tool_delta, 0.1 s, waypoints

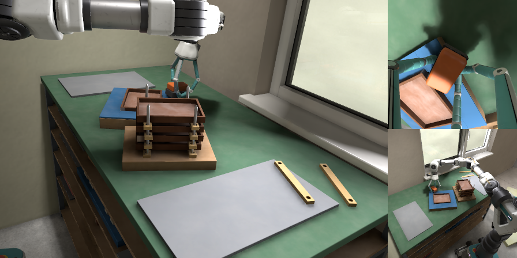R -23 434 1174, -13 99 3, 55 9 -83, 37, tips 0 -40 199, 6 17 194, -5 17 194. Base. Camera 1290, 4 44 90, 100 -8 0

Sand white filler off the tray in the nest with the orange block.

R481500503499500499486t500535491i489480492m510478492 B500500500
